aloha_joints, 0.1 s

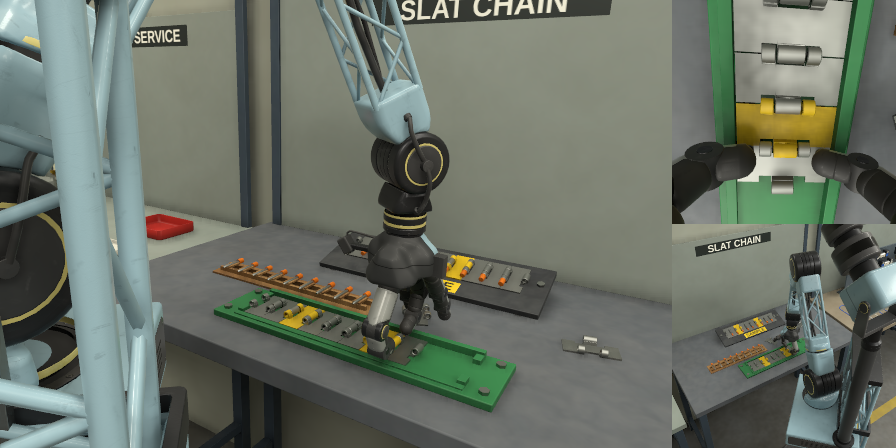R joints 54 25 -11 130 18 24 -37, 288 -435 25, 6 -1 -100, 72 -69 5, 43, tips 0 -34 157, 30 115 165, 0 32 160, -30 116 165. Torso joints 505. Camera -375 -205 394, 95 -19 -26, -19 -98 2
[0.939, 0.436, -0.200, 2.276, 0.319, 0.422, -0.649, 0.28, 0.000, -0.034, 0.157, 0.030, 0.115, 0.165, 0.000, 0.032, 0.160, -0.030, 0.116, 0.165, 0.505]

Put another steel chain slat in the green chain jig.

[0.930, 0.421, -0.209, 2.273, 0.310, 0.439, -0.640, 0.28, 0.000, -0.035, 0.158, 0.030, 0.124, 0.158, 0.000, 0.032, 0.160, -0.030, 0.124, 0.158, 0.505]
